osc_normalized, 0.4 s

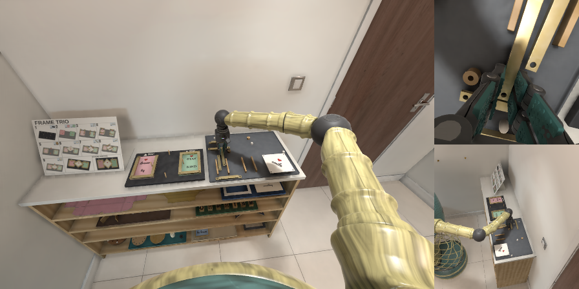R 878 -153 29, 0 1 -100, 3 100 1, 15. Base. Head -9 40. Camera 135 -13 720, 75 -11 -65, -15 -99 0

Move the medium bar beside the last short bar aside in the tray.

[-0.078, -0.075, 0.131, 0.000, 0.000, 0.000, 0.99, 0.000, 0.000, 0.000, 0.000, 0.000]
